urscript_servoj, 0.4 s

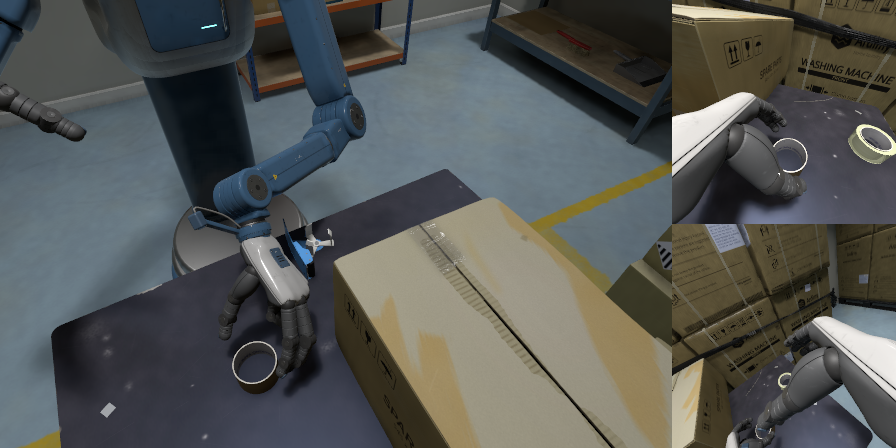R joints 28 45 -6 144 29 -96 104, 655 -290 1207, 63 51 -59, 65 -76 4, 136, tips 21 -15 175, 30 148 177, 6 149 178, -18 150 173, -40 147 146. L joints 30 8 -49 95 -9 -71 102, 802 -98 829, 38 -52 -76, -81 -58 0, 111, tips 22 0 176, 33 -133 178, 9 -133 178, -14 -57 94, -31 -56 85. Torso joints 394. Camera 1172 -102 1521, -61 28 -74, 43 90 -1
servoj([0.4852, 0.7879, -0.1052, 2.5165, 0.5002, -1.6841, 1.8156]) # right
rq_move(0) # right
set_thumb([0.021, -0.015, 0.175]) # right
set_index([0.030, 0.148, 0.177]) # right
set_middle([0.006, 0.149, 0.178]) # right
set_ring([-0.018, 0.150, 0.173]) # right
set_little([-0.040, 0.147, 0.146]) # right
servoj([0.5294, 0.1467, -0.8524, 1.6571, -0.1601, -1.2433, 1.7888]) # left
rq_move(47) # left
set_thumb([0.022, 0.000, 0.176]) # left
set_index([0.033, -0.133, 0.178]) # left
set_middle([0.009, -0.133, 0.178]) # left
set_ring([-0.014, -0.057, 0.094]) # left
set_little([-0.031, -0.056, 0.085]) # left
set_torso([0.394])

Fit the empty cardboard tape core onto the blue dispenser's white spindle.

servoj([0.4846, 0.7879, -0.1040, 2.5170, 0.5011, -1.6835, 1.8156]) # right
servoj([0.5075, 0.1274, -0.8569, 1.5753, -0.2034, -1.1625, 1.8163]) # left
rq_move(68) # left
set_thumb([0.022, -0.010, 0.177]) # left
set_index([0.033, -0.128, 0.178]) # left
set_middle([0.009, -0.127, 0.178]) # left
set_ring([-0.014, -0.057, 0.093]) # left
set_little([-0.030, -0.056, 0.084]) # left
